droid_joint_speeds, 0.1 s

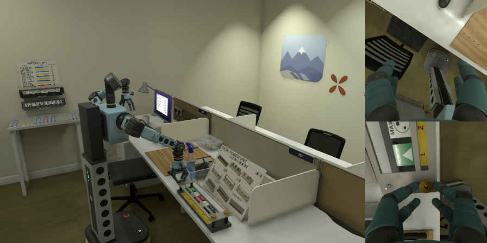R joints 58 118 -90 117 88 -58 -165, 244 -536 838, 1 -4 -100, -97 25 -2, 23, tips 18 -20 131, 19 20 131, -19 19 131, -19 -20 131. L joints 151 83 -114 127 -62 115 -22, 310 322 1127, 0 1 -100, 34 -94 -1, 112, tips 19 66 131, 19 -66 131, -19 -66 131, -19 66 131. Torso joints 676. Base. Camera -634 -1800 1672, 56 78 -28, 81 -59 -2

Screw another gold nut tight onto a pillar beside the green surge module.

[0.04, -0.06, 0.04, -0.06, 0.02, -0.11, 1.04, 0.83, 0.000, -0.031, 0.000, 0.000, 0.033, 0.001, 0.000, 0.000, 0.000, 0.000, 0.011, 0.000, 0.01, -0.02, 0.01, -0.02, 0.02, 0.01, 0.00, 0.00, 0.000, 0.000, 0.000, 0.000, 0.000, 0.000, 0.000, 0.000, 0.000, 0.000, 0.000, 0.000, -0.009, 0.000, 0.000, 0.00]
